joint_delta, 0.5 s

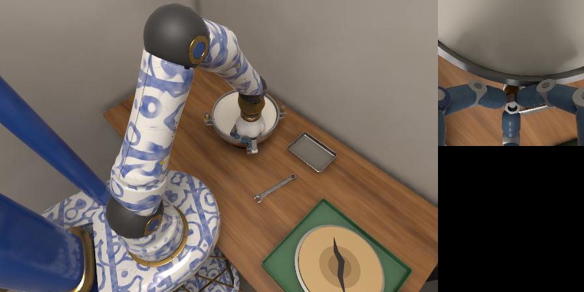R joints -33 31 -2 118 2 32 67, 401 208 889, -1 0 -100, 79 -62 -1, 13, tips 0 -14 132, 13 8 133, -12 7 133. Torso joints 567. Base. Camera 191 -252 1642, 13 54 -83, 94 -33 -7

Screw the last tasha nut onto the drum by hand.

R508500510501490499467487t500504498i494496496m506497496 B500500500
